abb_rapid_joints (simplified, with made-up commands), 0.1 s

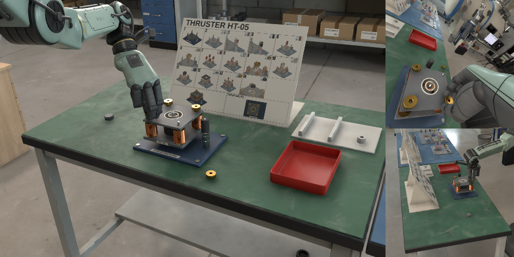R joints -31 37 46 -27 -109 134, 593 186 111, 1 -1 -100, -28 -96 0, 16, tips 21 39 148, 31 73 150, 9 75 150, -13 51 67. Torso joints 824. Base. Camera 18 -589 565, 60 64 -47, 71 -71 -5
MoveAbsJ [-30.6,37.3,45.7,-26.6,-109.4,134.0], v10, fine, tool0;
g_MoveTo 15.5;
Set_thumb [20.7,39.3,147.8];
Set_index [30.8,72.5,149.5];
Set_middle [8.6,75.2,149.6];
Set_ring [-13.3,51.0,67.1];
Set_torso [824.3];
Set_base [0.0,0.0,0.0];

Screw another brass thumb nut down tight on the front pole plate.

MoveAbsJ [-28.9,42.3,36.5,-20.2,-109.7,145.9], v400, fine, tool0;
g_MoveTo 0.7;
Set_thumb [21.5,53.5,143.5];
Set_index [29.6,66.6,147.3];
Set_middle [8.0,65.8,145.8];
Set_ring [-13.3,51.0,67.0];
Set_base [-0.1,0.0,0.0];
